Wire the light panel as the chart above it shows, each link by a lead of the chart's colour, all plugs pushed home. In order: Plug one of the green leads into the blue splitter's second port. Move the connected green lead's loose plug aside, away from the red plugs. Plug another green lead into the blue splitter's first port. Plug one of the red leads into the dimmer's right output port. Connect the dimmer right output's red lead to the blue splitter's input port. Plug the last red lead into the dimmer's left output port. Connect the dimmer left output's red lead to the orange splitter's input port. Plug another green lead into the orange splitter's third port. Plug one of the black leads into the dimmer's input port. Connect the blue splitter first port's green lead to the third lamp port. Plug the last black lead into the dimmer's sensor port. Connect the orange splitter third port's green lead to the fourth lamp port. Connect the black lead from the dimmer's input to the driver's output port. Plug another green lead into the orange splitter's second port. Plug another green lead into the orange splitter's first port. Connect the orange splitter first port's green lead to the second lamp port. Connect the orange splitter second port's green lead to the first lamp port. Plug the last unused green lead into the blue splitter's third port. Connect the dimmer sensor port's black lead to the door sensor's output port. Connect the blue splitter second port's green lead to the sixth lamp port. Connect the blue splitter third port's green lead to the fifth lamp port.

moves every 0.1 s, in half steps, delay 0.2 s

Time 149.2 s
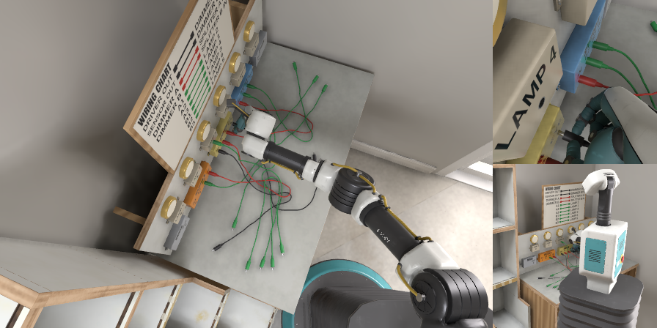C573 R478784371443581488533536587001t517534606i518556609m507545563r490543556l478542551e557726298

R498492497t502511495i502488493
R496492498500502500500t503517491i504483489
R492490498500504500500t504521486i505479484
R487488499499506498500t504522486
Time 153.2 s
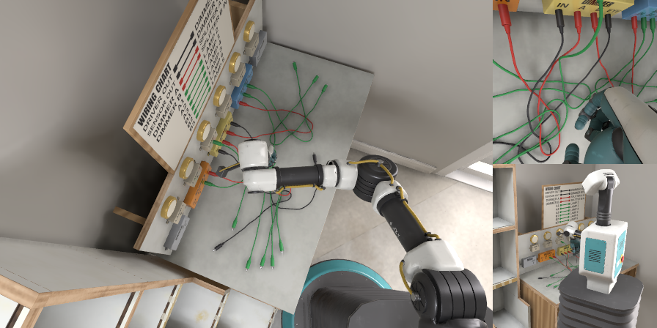C573 R502769316537585463470548582010t517529606i518565608m507544574r490540566l479539559e572726303

R442552420506458562500
R443562444502466567500
R447570460498470568500
R456568478496480562500
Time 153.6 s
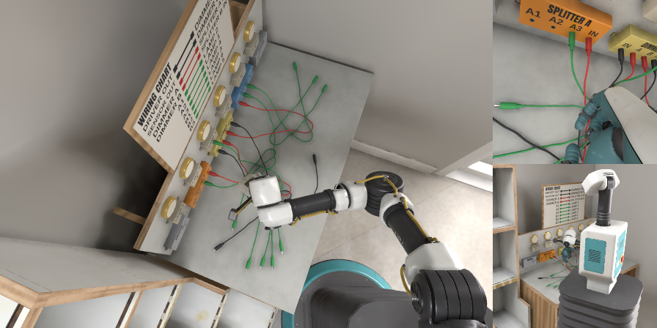C573 R491779301513596475433527569010t517529606i518565608m507544574r490540566l479539559e582735296

R466562488496488550500
R475548494495494536500
R482536497496496527500
R490518499
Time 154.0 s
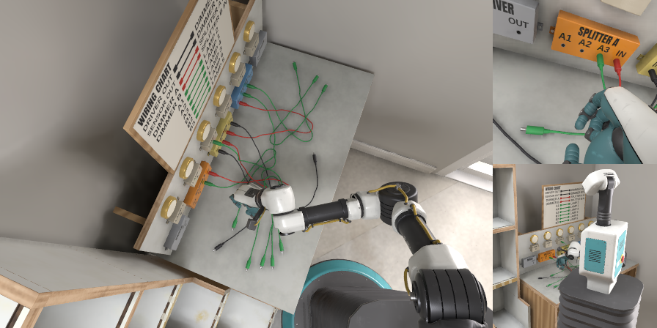C573 R483791298485595472421505561010t517529606i518565608m507544574r490540566l479539559e591740290

R497508499500500507500
hold
hold
hold
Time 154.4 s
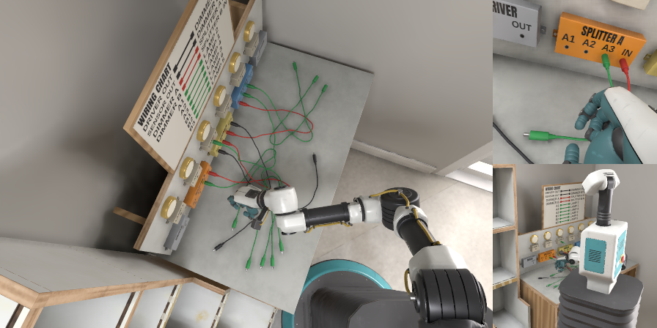C573 R481793298478593471420500560010t517529606i518565608m507544574r490540566l479539559e592741288

R488506484
R476514470500498500500
R469520458500496500500
R469520458500494500500
R479522471
